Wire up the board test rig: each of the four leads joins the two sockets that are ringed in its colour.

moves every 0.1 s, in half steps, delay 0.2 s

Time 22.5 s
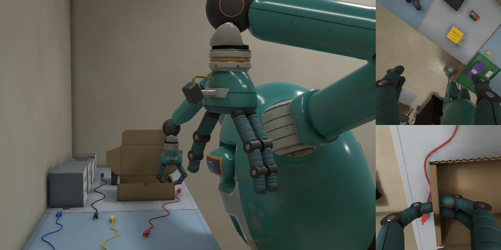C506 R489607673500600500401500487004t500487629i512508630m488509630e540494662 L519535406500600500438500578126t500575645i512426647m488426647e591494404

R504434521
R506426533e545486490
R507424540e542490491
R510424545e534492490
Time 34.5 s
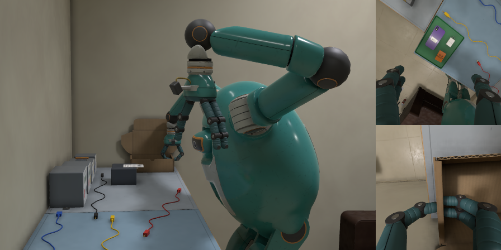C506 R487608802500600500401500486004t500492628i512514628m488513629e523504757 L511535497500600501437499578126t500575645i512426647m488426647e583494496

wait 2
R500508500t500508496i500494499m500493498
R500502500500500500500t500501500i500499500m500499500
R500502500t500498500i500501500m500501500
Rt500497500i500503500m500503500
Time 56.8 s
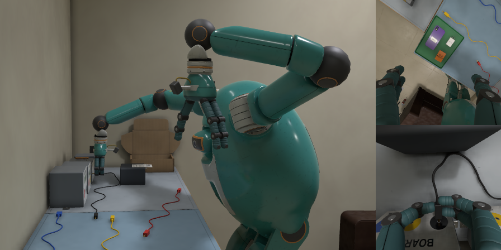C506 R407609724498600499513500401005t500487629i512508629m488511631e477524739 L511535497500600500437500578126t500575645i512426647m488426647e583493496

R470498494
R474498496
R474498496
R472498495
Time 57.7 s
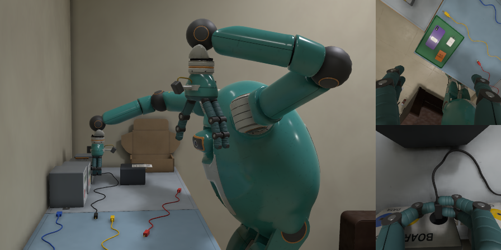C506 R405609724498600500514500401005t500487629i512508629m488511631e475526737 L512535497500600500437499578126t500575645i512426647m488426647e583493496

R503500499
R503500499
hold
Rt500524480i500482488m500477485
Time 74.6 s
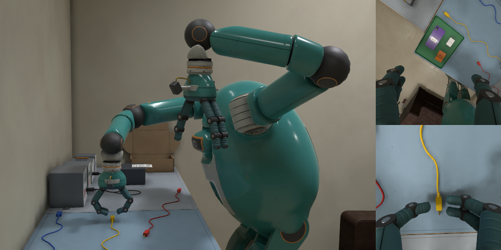C506 R445613593500600500401500487026t500478629i512521630m488521630e453539665 L511535497500600500437500578126t500575645i512426647m488426647e583493496

R500518500t500505500i500496500m500496500
R498512499t500506500i500495500m500495500
R500506500
R500502500t500503500i500495500m500495500
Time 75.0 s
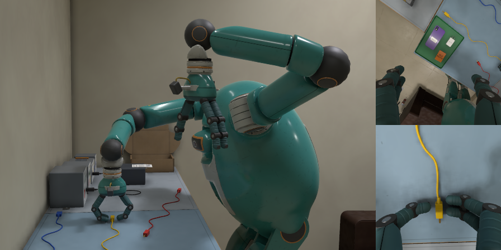C506 R445617593500600500401500487020t500481629i512519630m488519630e453541665 L511535497500600500437500578126t500575645i512426647m488426647e583493496

Rt500502500i500495500m500495500
Rt500502500i500495500m500495500
Rt500503500i500495500m500495500
Rt500504500i500495500m500495500
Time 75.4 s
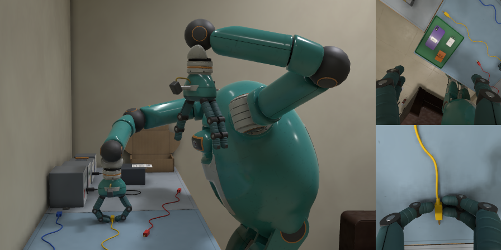C506 R445618593500600500401500487012t500484630i512513630m488513630e453541665 L511535497500600500437500578126t500575645i512426647m488426647e583493496

Rt500499500i500495500m500501500
Rt500500499i500500499m500499500
Rt500510494i500492496m500491496
Rt500519488i500486491m500484491
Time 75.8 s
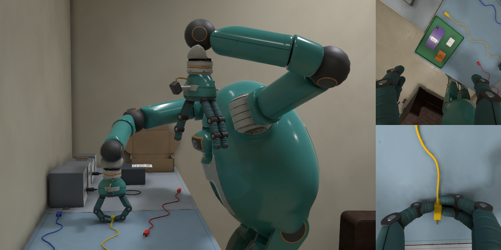C506 R445617593500600500401500487009t500484630i512510631m488512631e453541665 L511535497500600500437500578126t500575645i512426647m488426647e583493496

Rt500524482i500481487m500479486
hold
R500486506t500523482i500482488e495484507
R498470516m500479486
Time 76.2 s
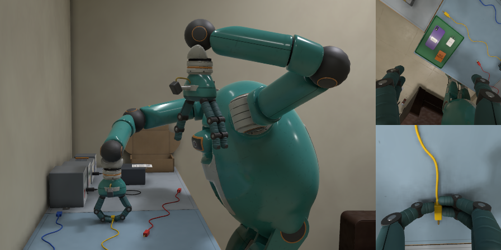C506 R445618593500600500401500487005t500487629i512507629m488511631e453541665 L511535497500600500437500578126t500575645i512426647m488426647e583493496

R490456539500498500500m500478486
R489454563500492500500
R483456584500478500500
R482464596500466500500t500524481i500482489
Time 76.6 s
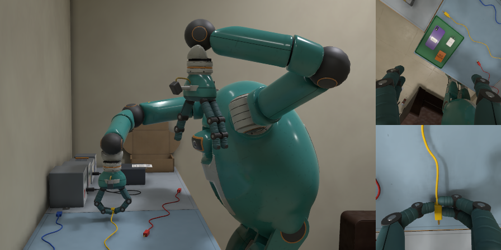C506 R443610600500600500401500484005t500487630i512507629m488511631e451535674 L511535497500600500437499578126t500575645i512426647m488426647e583493496

R482472603501460498500e504468597
R482478603501458498500e509468594
R480480602501458498500
R479484604501456498500
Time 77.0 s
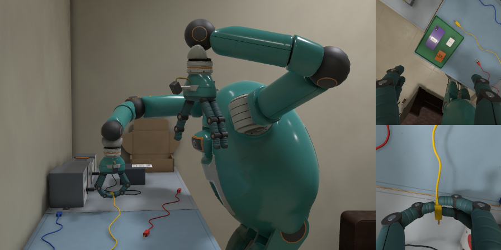C506 R439603622500600499410500457005t500487630i512507629m488511631e452529695 L511535497500600500437499578126t500575645i512426647m488426647e583494496

R478486606500456500500
R481492605500458500500
R481492605500458500500
R481492605501456498500e543476574
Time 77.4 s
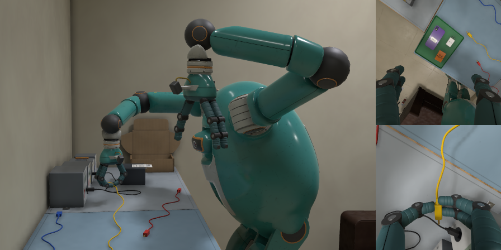C506 R435600645500600499428499431005t500487630i512507629m488511631e458525715 L511535497500600500437499578126t500575645i512426647m488426647e583494496

R479494604503456499500e545476568
R478496606502456501500e546480562
R480500606500456500500e547484558
R478498606500458500500e546486551
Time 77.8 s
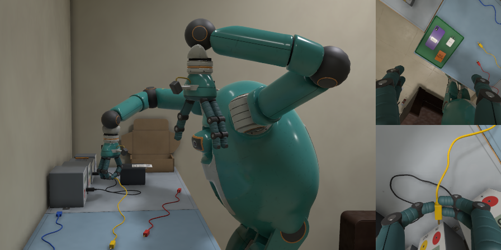C506 R431599668500600500454500411005t500487630i512507629m488511631e468520730 L511535497500600500437500578126t500575645i512426647m488426647e583493496

R479500604500458500500e545486544
R479502604501456498500
R476502605500456500500
R476506605500456500500
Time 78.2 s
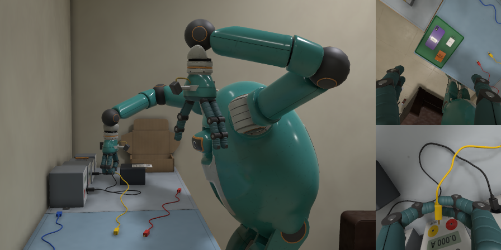C506 R426599690500600500484500401005t500487630i512507629m488511631e478517740 L511535497500600500437499578126t500575645i512426647m488426647e583494496

R476508605502464501500
R477510603502474501500
R477512603500484500500
R475516602
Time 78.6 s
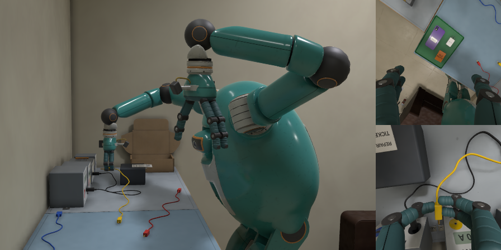C506 R421600713500600500509500400005t500487630i512507629m488511631e485517745 L511535497500600500437500578126t500575645i512426647m488426647e583494496

R475520592e498504499
R477524577e495508496
R480524554
R485526533502500501500
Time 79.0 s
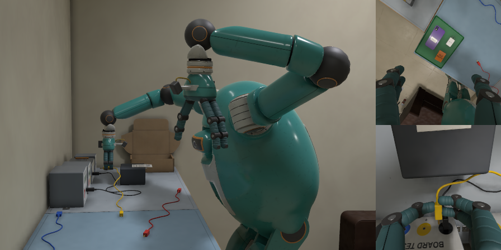C506 R416605733500600499512499401005t500487630i512507629m488511631e485519745 L511535497500600500437500578126t500575645i512426647m488426647e583493496

R489518517
R495510507
R498504504
hold
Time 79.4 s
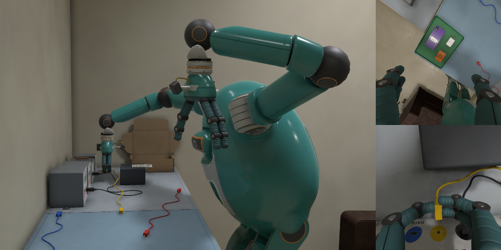C506 R414609738500600500512500401005t500487630i512507629m488511631e483522744 L511535497500600500437500578126t500575645i512426647m488426647e583493496

hold
hold
hold
R494500500
R487500499500498500500
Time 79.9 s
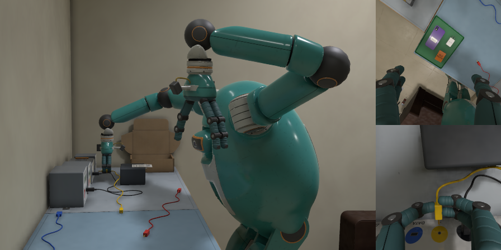C506 R414609738500600500512500401005t500487630i512507629m488511631e483522744 L511535497500600500437500578126t500575645i512426647m488426647e583493496

R484500498
R484500498
R484498498
R484498498
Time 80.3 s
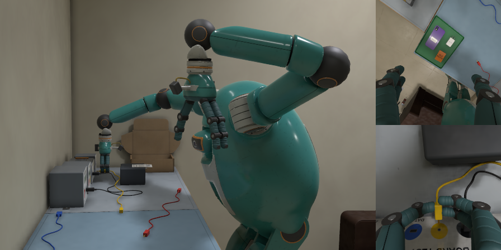C506 R411609738500600500513500401005t500487630i512507629m488511631e481524742 L511535497500600500437500578126t500575645i512426647m488426647e583493496

R484500498
R484500498
R484500498
R481498499
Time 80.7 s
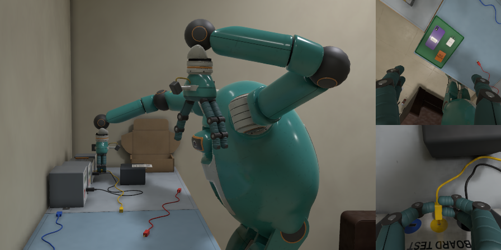C506 R407609737500600500513500401005t500487630i512507629m488511631e478525740 L511535497500600500437500578126t500575645i512426647m488426647e583493496

R477498497
R476498496500500500500
R474496496
R470496494t500524480i500481487m500477485
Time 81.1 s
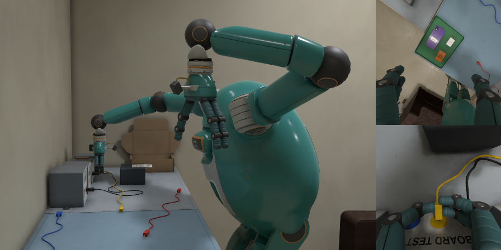C506 R405609737502600500513500401004t500488630i512507630m488511631e475527737 L511535497500600500437500578126t500575645i512426647m488426647e583493496

R474498496
R472498495
hold
hold
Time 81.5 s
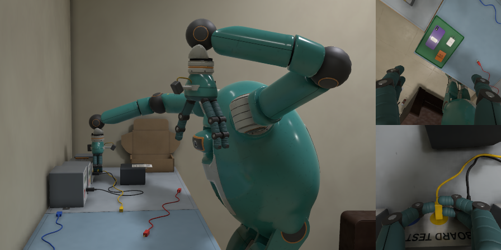C506 R404609737502600501513500401005t500488630i512507630m488511632e473528735 L512535497499600500437499578126t500575645i512426647m488426647e583493496

hold
R482498497
R491500501
R497500501
